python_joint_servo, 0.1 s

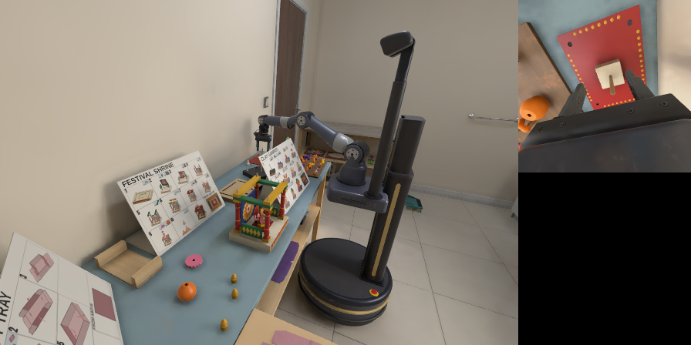R joints 17 74 19 1 86 -107, 708 -196 85, 0 1 -100, 100 -1 0, 72. Torso joints 477. Base. Camera 32 1388 632, 37 -84 -39, -91 -42 3
arm.servo_j([0.299, 1.293, 0.339, 0.013, 1.509, -1.862])
arm.gripper.move(0.072)
torso.move(0.477)
base.move(0.000, 0.000, 0.000)

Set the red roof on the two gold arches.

arm.servo_j([0.304, 1.330, 0.334, 0.007, 1.466, -1.867])
